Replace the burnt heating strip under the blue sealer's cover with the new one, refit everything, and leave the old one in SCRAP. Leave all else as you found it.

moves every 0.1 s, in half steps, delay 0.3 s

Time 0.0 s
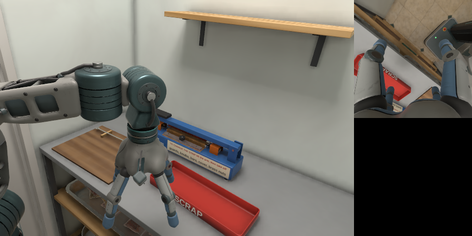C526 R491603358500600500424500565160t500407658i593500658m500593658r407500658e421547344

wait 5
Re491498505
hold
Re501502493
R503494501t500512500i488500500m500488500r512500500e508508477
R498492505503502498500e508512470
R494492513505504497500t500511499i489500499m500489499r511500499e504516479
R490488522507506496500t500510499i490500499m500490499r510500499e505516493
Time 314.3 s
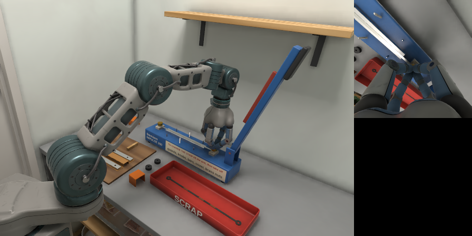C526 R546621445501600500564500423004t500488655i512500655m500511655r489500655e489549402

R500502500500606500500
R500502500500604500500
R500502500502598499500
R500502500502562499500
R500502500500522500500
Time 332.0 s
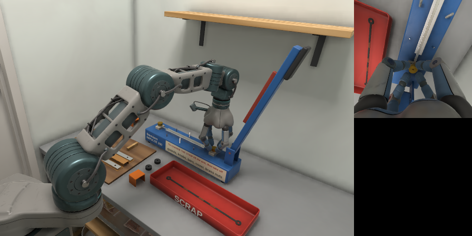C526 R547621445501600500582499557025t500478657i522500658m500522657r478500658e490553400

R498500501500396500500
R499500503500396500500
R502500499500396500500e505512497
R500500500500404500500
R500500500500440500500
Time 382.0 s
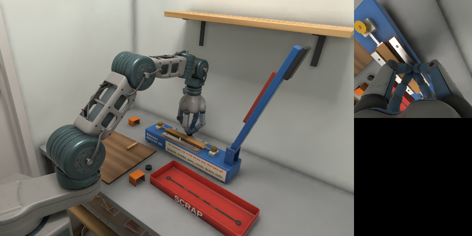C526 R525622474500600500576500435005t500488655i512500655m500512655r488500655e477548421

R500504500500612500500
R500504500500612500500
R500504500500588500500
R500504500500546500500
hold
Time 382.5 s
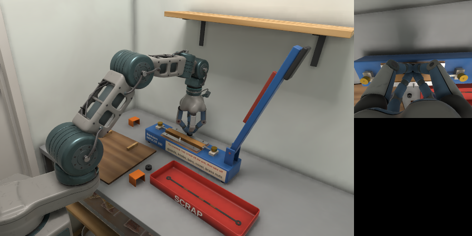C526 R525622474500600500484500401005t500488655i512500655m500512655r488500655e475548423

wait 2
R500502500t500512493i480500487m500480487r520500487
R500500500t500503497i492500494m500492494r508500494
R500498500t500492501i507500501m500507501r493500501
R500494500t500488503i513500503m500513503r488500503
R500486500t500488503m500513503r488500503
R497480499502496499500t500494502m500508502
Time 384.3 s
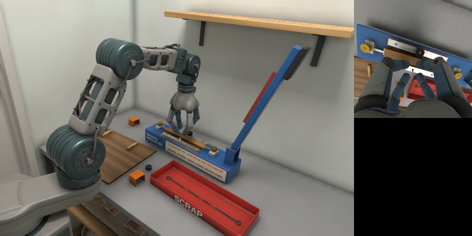C526 R514617465501600500555500416030t500475658i524500657m500524658r476500657e467537410

R465520467501404502500
R465522467499402503500
R464526465498402501500
R462528466500404500500e493494463
R464526465500404500500e495496464
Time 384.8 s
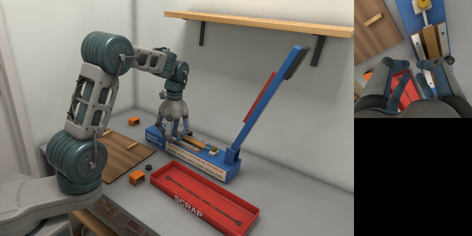C526 R505622456500600501600500492030t500475658i524500657m500524658r476500657e463533400

R466526464498404501500
R463528468498404501500
R463528468500404500500
R467526466500406500500
R468524468498412501500
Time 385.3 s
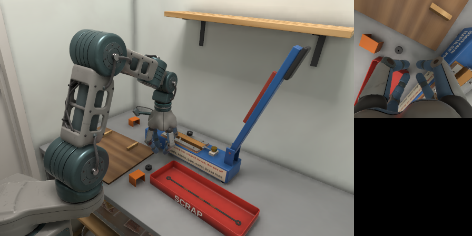C526 R495630446501600500568500573030t500475658i524500657m500524658r476500657e461531392

R473518476498430501500
R482512485500452500500
R492506493501474502500
hold
R500500500
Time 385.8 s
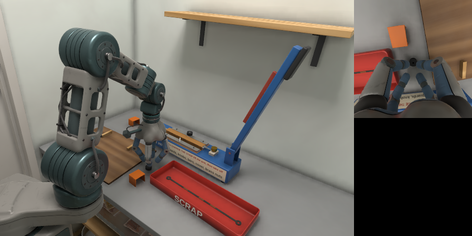C526 R487636439501600500498500600030t500475658i524500657m500524658r476500657e458530386

hold
R500502500
R500512500
R500524500
R500530500
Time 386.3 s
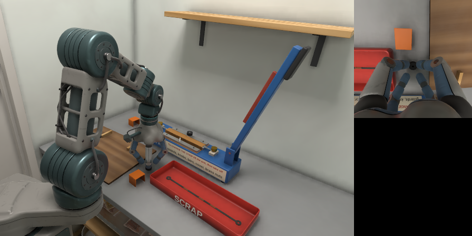C526 R486637438500600500491500600030t500475658i524500657m500524658r476500657e459530386

R500528500
R500516500
hold
R500500500
hold
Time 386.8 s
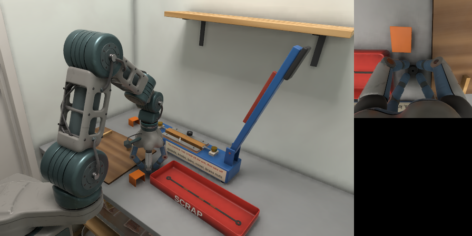C526 R486643438500600500491500600030t500475658i524500657m500524658r476500657e460531389

Rt500507500i494500500m500494500r506500500
Rt500513500i488500500m500488500r512500500
Rt500509500
Rt500503498i496500498m500495497r504500498
Rt500505495i492500494m500490493r508500494
Rt500508494i489500492m500488492r511500492
Rt500507496i490500494r510500494
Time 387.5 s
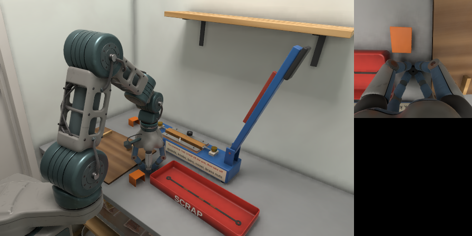C526 R486642438500600500491500600019t500482660i519500659m500520660r481500659e460531389

Rm500489495
Rr509500496
hold
hold
R504482502499496498500
R509462508499486498500
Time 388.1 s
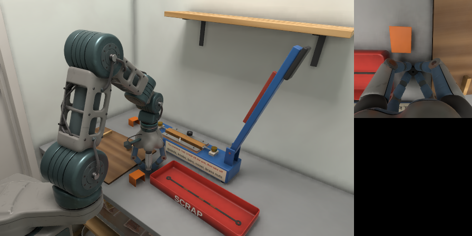C526 R486643438500600500491500600018t500482657i519500657m500519657r481500657e460531389

R527452524500456500500
R548450540500424500500
R561450551500406500500
R563450554500402500500
R563452554500400500500
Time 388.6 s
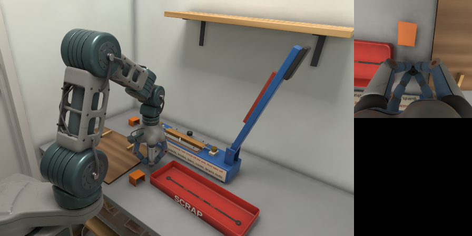C526 R490635442500600500469500595018t500482657i519500657m500519657r481500657e461531389

R563454554500400500500
R559460552499404498500
R553470546499412498500
R539484533502436499500
R524498521502462499500
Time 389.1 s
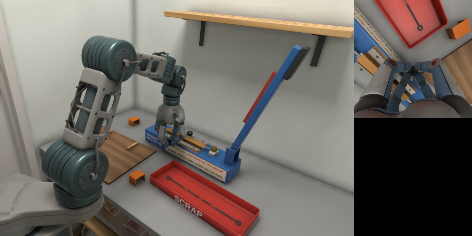C526 R507622456500600500406500533018t500482657i519500657m500519657r481500657e469537400

R509502508502482499500
hold
hold
hold
R500504500
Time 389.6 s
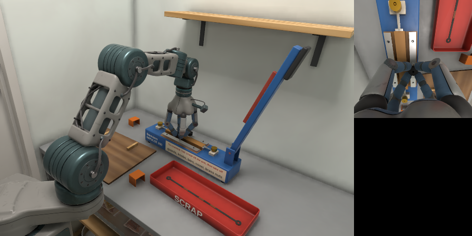C526 R515619462500600500400500491018t500482657i519500657m500519657r481500657e473541405

R502508499
R502510499
R500512500
R500512500
R500512500t500506498i491500496m500488494
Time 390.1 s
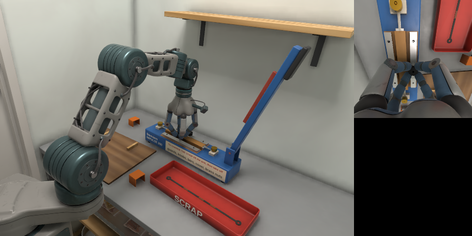C526 R515620462500600500400500492018t500482657i519500657m500519657r481500657e473541405

R500512500
R500510500
R500506500
hold
hold
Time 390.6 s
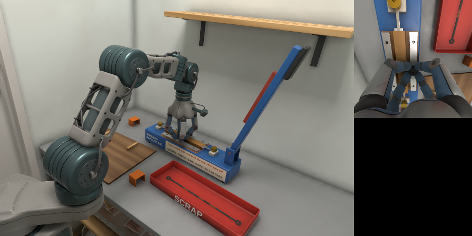C526 R515623462500600500400500492018t500482657i519500657m500519657r481500657e473541405

Rt500503499i495500498m500494497r505500498
Rt500500499i499500500m500501500r500500501
Rt500498500i502500500m500502500r498500500
Rt500495500i504500500m500504500r495500500
Ri504500500m500504500
Rt500495501i503500500m500503500r495500501
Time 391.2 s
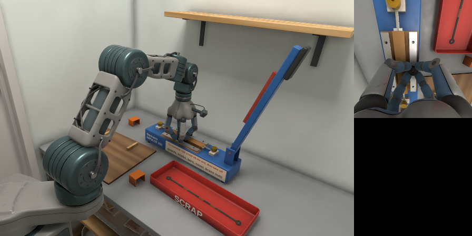C526 R515623462500600501400500492020t500481657i520500657m500520657r481500657e473541405

Ri501500500m500501500r495500502
Rt500495502r494500502
Rt500494502r494500502
Rt500493502r493500502
R502500503r493500502
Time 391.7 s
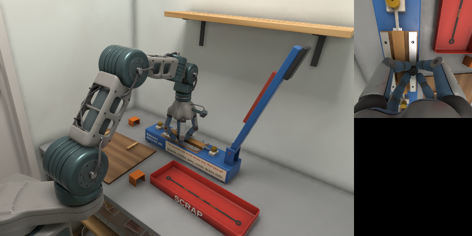C526 R514623462500600500400500492025t500480656i524500657m500524657r479500656e473541405

R502492503t500493503r493500502
R502490503499494498500r493500502
R501494502498480501500t500497501r499500501
R498498501500472500500t500502499i501500500r502500500
R500500500500472500500m500501500r503500500
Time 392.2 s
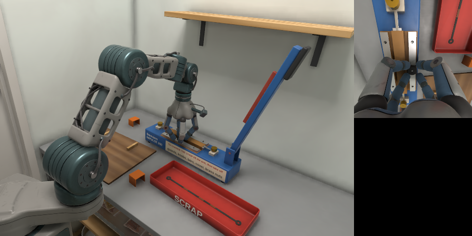C526 R515622462500600500400500491032t500474658i524500657m500524657r473500657e473541405

R500498500500480500500e504506495
hold
R502500499500498500500
hold
hold
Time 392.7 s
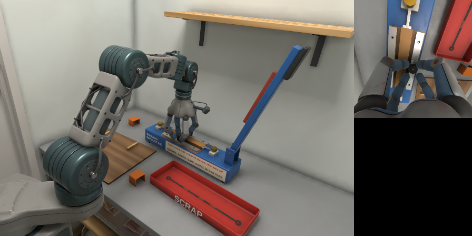C526 R515622462500600500404500471031t500474658i524500657m500525657r475500658e474542404

Rt500512500i489500500m500488500r512500500
hold
Rt500507500i494500500m500494500r506500500
Rt500504496i493500496m500492495r508500495
Rt500504496
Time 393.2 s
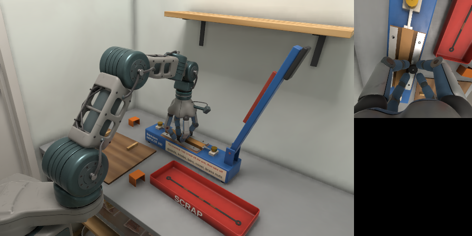C526 R515622462500600500404500471020t500481658i520500658m500520658r480500658e474542405

Ri494500496
R500502500500524500500t500501499m500495497r504500497
R500504500500568500500t500502499i496500498m500496498r504500498
R500504500500600500500t500503499i496500498m500496498r504500498
R500502500500610500500t500503499i495500498m500495498r505500498
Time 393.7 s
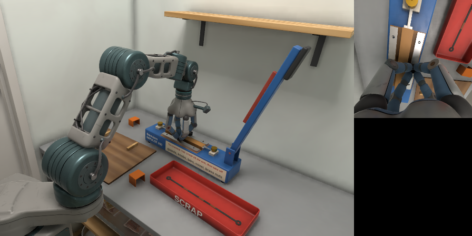C526 R515621462500600500404500473009t500485655i514500655m500513655r487500655e474542405

R500502500500612500500t500504499i494500498m500494498r506500498
R500504500500612500500i493500497m500493497r507500497
R500504500500612500500t500504498i492500496m500492496r509500496
R500504500500612500500t500505498i491500495m500491495r510500495
R500504500500612500500t500505497i490500494m500489494r511500494
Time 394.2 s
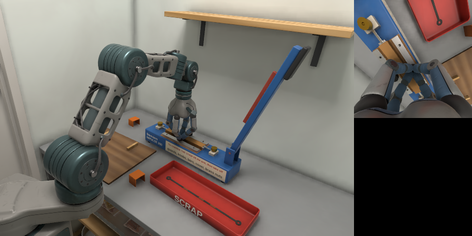C526 R515621462500600500420500560006t500488655i512500655m500512655r488500655e472540406

R500504500500612500500i489500493m500488493r512500493e499500503
R500504500500612500500t500506497i488500493m500487493r513500493
R500504500500612500500t500507496i487500492m500486492r514500492
R500504500501612502500t500508495i485500491m500485491r515500491
R500504500501612502500t500509495m500484490r516500490
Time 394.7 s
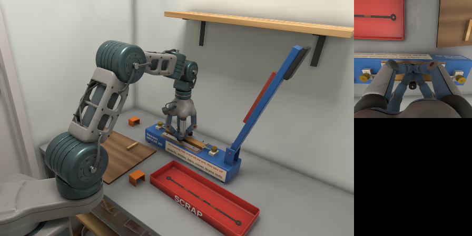C526 R515621462501600500510500600005t500488655i512500654m500512655r488500655e471539407

R500504500500612500500i483500490m500483490r517500490
R500504500500612500500t500510494i482500489m500482489r518500489
R502504499500612500500t500511494i481500488m500481488r519500488
R502504499500612500500t500511493i480500487m500480487r520500487
R502502499500612500500t500512492i479500486m500479486r521500486
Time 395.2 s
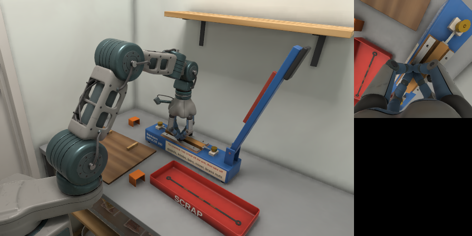C526 R514621462501600500590499543005t500488654i512500654m500512655r488500655e469538409

R502502499500612500500t500513492m500478485r522500485
R500502500502612499500e497498502
R500502500502612499500
R502502499500612500500
R500502500500612500500
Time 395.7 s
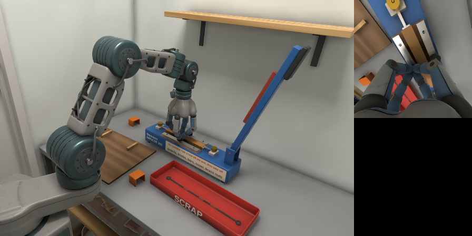C526 R514622462500600499583500444005t500488654i512500654m500512655r488500655e467537411

R500502500502610499500
R500502500502610499500
R500502500500586500500
R500502500499542498500
R500502500499512498500
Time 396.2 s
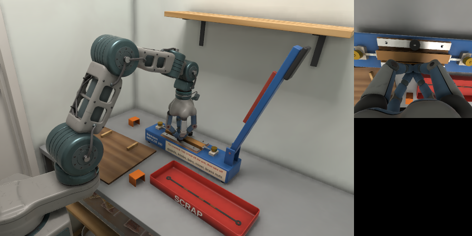C526 R515622462500600500495500400005t500488654i512500654m500512654r488500655e465536413

hold
hold
R500502500500498500500t500511494i481500488m500481488r519500488
Rt500502498i492500495m500492495r508500495
Rt500492502i506500501m500506501r494500501
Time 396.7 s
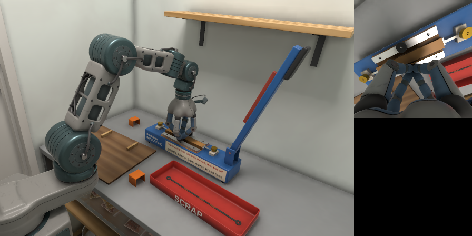C526 R515622462500600500465500406005t500488654i512500654m500512655r488500655e464536414

Rt500488503i511500503m500511503r489500503
R500502500i512500504m500513504r487500504
Ri509500503r489500503
R500500500i503500501m500503501r496500501
hold
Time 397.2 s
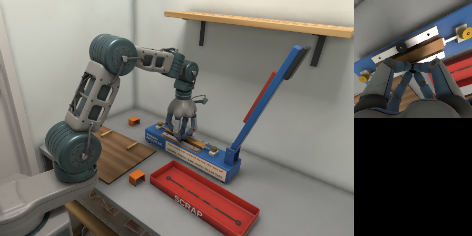C526 R515622462500600500466500406024t500478657i520500657m500521657r480500657e464536414

R500500500500476500500r501500500
R500500500500432500500
R502500499500400500500r501500500
R502500499500390500500
R500500500500390500500
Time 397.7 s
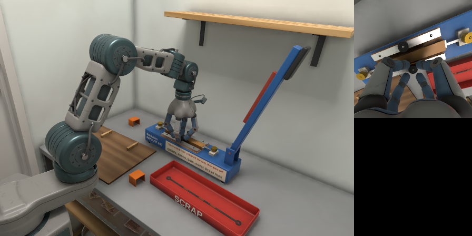C526 R514622462500600500488500401029t500476657i524500658m500524658r476500658e465536414

R498500501500390500500e513504486
R500500500498390501500
R501500497498390501500
R500500500501390502500
R500500500501388502500
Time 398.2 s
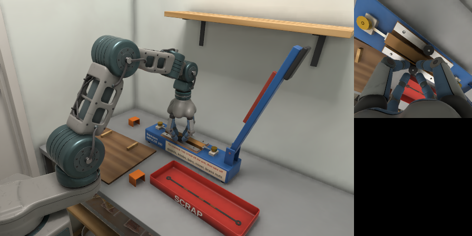C526 R515622462501600500579499438028t500476657i524500658m500524658r476500658e467537411

R502500499500388500500
R500500500500390500500
R498500501500390500500
R500500500500390500500
R500500500500390500500
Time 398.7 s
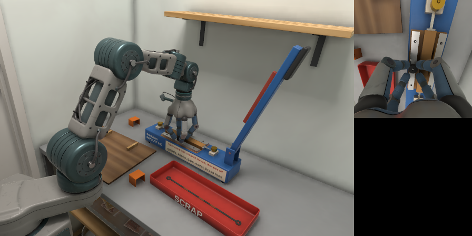C526 R515622462500600500593500536028t500476657i524500658m500524658r476500658e469538409

R500500500498390501500
R500500500498390501500
R500500500500390500500
R500500500500390500500
R500500500500390500500e508508491
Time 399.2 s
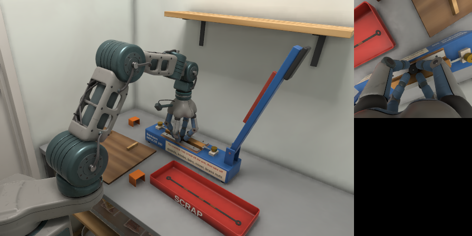C526 R515622462500600500517500599028t500476657i524500658m500524658r476500658e471539408

R500500500500390500500
R502500499500390500500
R500500500500390500500
R498500501500388500500
R500500500500388500500
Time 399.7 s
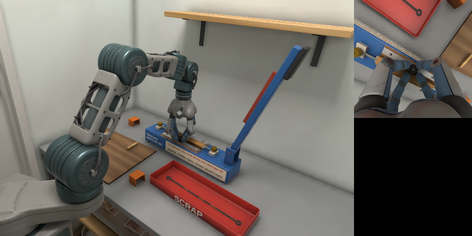C526 R515622462500600500425500566028t500476657i524500658m500524658r476500658e473541406

R500500500500390500500
R500500500500416500500
R500498500500458500500
hold
hold
